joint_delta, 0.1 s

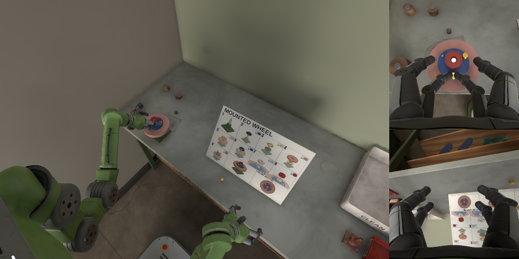R joints -6 -47 62 105 135 107 68, 451 -211 121, 54 -14 -83, 18 98 -4, 90, tips 19 -53 146, 18 53 146, -18 53 147, -18 -53 147. L joints 37 -16 64 69 53 -102 89, 547 437 138, 63 1 -78, 1 -100 -1, 73, tips 18 44 146, 18 -45 147, -18 -10 147, -18 7 147. Torso joints 737. Base. Camera 242 -231 1017, 38 42 -82, 65 -75 -8

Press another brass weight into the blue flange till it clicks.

R499500503499498503499500t500500500i500501500m500500500r500501500 L500498501496501495504499t500500500i500500500m500506498r500497500 T499
